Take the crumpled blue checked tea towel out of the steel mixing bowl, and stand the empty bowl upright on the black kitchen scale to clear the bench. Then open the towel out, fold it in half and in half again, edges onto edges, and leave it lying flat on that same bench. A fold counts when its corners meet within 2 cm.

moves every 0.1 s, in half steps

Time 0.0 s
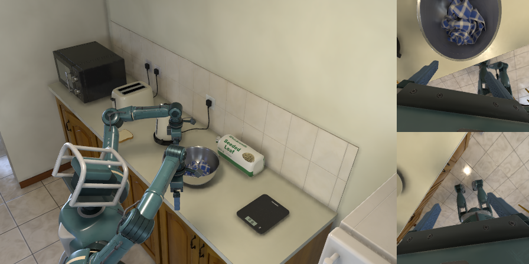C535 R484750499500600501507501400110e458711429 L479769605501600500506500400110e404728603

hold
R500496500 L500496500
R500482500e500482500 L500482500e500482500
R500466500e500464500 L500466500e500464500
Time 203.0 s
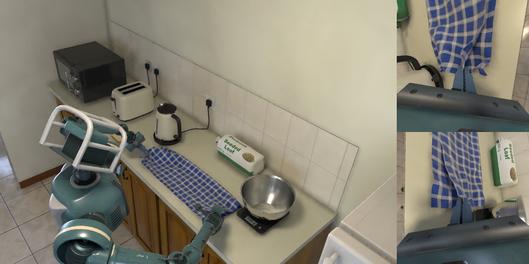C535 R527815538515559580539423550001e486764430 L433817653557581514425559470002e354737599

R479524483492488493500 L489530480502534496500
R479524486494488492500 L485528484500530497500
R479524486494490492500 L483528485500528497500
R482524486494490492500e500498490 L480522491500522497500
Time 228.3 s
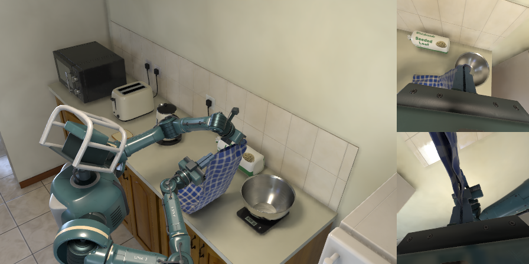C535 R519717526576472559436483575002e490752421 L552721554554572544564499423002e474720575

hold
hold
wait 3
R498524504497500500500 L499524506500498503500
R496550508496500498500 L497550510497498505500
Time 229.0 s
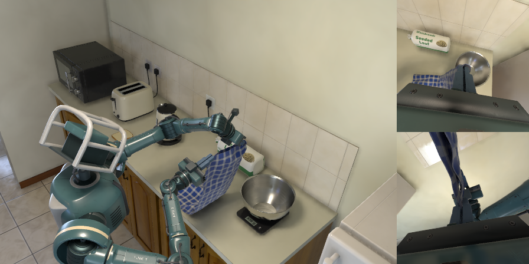C535 R519721526576473559436484575002e490752421 L551725555552573544564500424002e474720575

R494574512495500497500 L496574514493500508500e494534528
R494584515492500496500 L495584517492500509500
R489590519489500496500 L491590520490500510500
R485590522491498495500 L486590524489500509500
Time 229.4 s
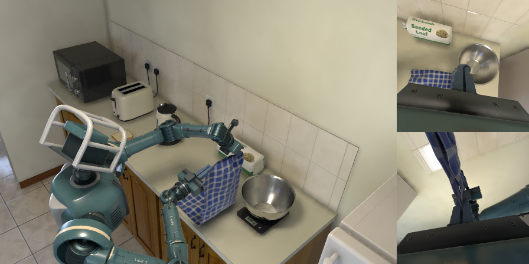C535 R518738529575474561435490576002e487761422 L550742558548579539564499423002e473729581

R478586527491496495500 L478586530487500506500
R473582534488496494500e489530519 L473582534485500504500
R467578539483492495500e493518521 L470576539483500501500
R465572543479488493500e496510518 L467570542482500499500
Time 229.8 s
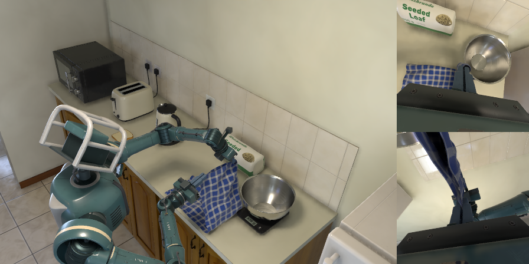C535 R512755537571477566432500573002e485768426 L544759566546583530564492424002e466740591

R464570544474484493500e500504516 L462568545479502499500
R461564544474482493500e502496516 L462562545479502499500e432528559
R467552536478486495500 L469550538482500499500
R476538527483488495500 L476538527486500498500
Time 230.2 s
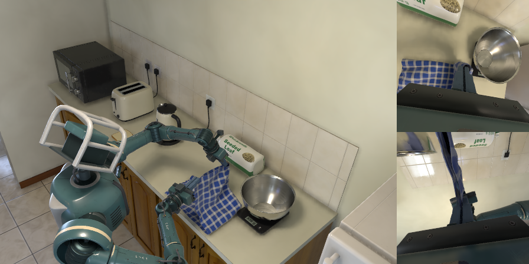C535 R505767546563486577425515564002e485768430 L537771574548586518563481425002e453746603

R487520513490494497500 L488520514
L497506505497500500500
hold
hold
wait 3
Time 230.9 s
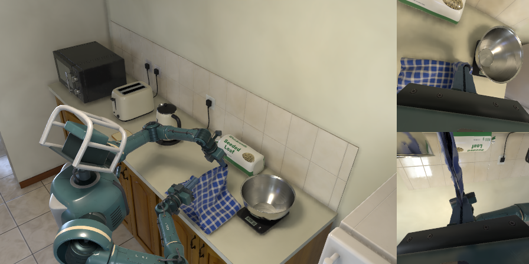C535 R504769546562488578424517563002e485768431 L536772575548586516563479425002e450747605

L503500500
hold
hold
hold
R491512507495494497500 L492512509496500498500
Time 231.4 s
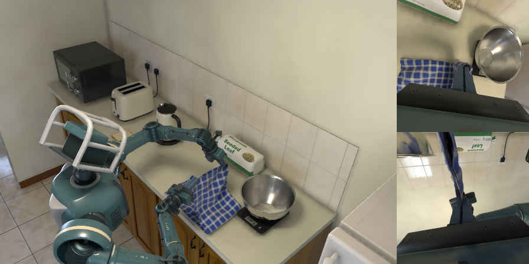C535 R504768546562488578424517563002e485768431 L537772575548586516563479425002e450747605

R481526521488490492500 L482526519492500496500
R470542534480484488500 L471542531486502496500
R464552541476480486500 L464554539482502494500
R461560544475480484500 L460558542479502493500
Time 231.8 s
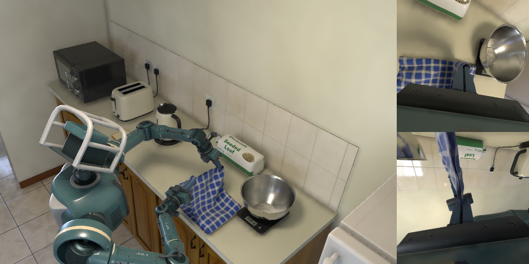C535 R499776553553493585420530552002e485767434 L531780581551586508561471427002e439749611

R460562542474480483500 L458558541479502493500
R460558542475480481500 L460556540482502494500
R462558543477480480500 L461556538482504494500
R462558543478480479500 L463556540482504494500
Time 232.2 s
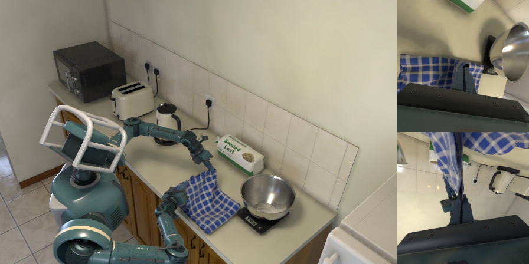C535 R491789562540503592419549534002e485766442 L523792589555584496558459430002e422748617

R464556541478480479500 L463554540482504494500
R465554540479480481500 L463552537482502494500
R467552539480480478500 L465550536482502494500
R469548535481480477500 L469544532483504495500
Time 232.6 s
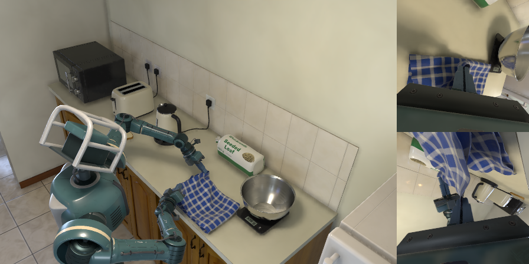C535 R483800571528511595425565514002e482765451 L515803597558580484555447435002e411743619

R474542531484480477500 L474538528488504497500
R479532525488482482500e487508523 L479528522490502497500
R485524517490488487500e490512513 L484520515493500498500
R492512509495494494500 L492510509
